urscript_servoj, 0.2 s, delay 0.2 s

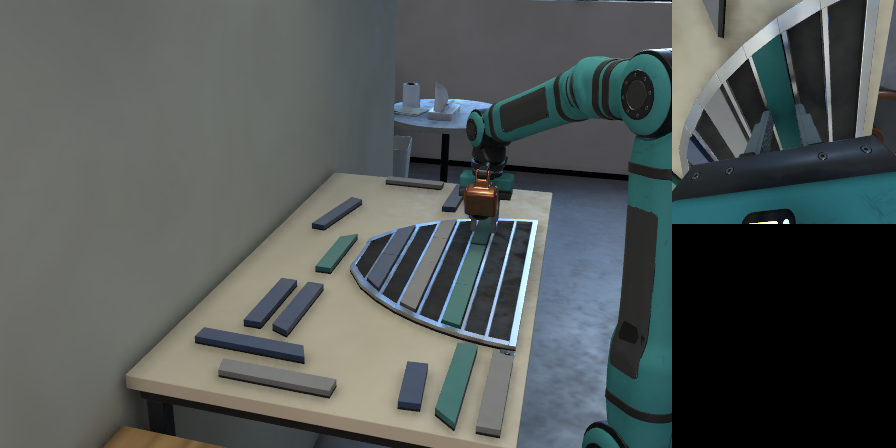R joints 48 1 113 0 66 -146, 446 -426 830, 0 0 -100, -99 -14 0, 32. Camera 70 1096 1449, 41 -84 -37, -90 -44 -1
servoj([0.8348, 0.0107, 1.9728, -0.0023, 1.1554, -2.5462])
rq_move(181)

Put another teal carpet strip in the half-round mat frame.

servoj([0.8341, 0.0148, 1.9790, -0.0022, 1.1455, -2.5454])
rq_move(203)
